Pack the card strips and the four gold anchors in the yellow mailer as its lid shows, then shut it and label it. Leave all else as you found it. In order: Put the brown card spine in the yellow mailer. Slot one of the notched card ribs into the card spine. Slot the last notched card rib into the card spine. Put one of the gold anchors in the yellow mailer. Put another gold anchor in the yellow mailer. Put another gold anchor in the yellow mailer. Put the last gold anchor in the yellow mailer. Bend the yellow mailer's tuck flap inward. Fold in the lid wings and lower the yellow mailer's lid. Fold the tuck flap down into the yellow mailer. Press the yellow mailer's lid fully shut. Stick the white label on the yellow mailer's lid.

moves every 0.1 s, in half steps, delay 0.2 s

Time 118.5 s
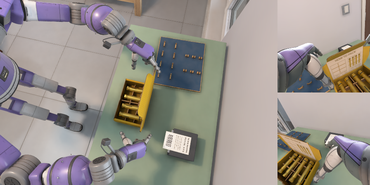C571 R489690266496579561599510492072t515488623i516606624m506543575r490540566e393665232 L500673333511592463408524530071t515511623i515395624m506457575r490460566e422670403

L531550529486510536500
L530558522485508534500
L530558519486508533500
L526550517488508526500
L519538513491504521500
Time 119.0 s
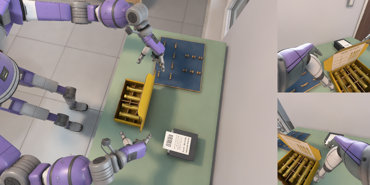C571 R489690266496579561599510492072t515488623i516606624m506543575r490540566e393665232 L506684341479585452407499538072t515512623i515394624m506457575r490460566e426665399

L509520508496502511500
hold
hold
hold
hold
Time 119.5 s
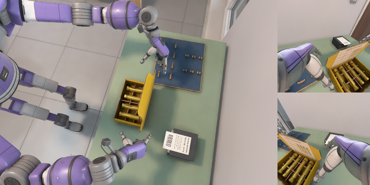C571 R489690266496579561599510492072t515488623i516606624m506543575r490540566e393665232 L509690343467579448410490542072t515512623i515394624m506457575r490460566e431658391

R500500500 L500502500
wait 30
R503500521 L491500481
R504498541 L483500462
R500500545 L477502459
R493500535 L479500473500498500500
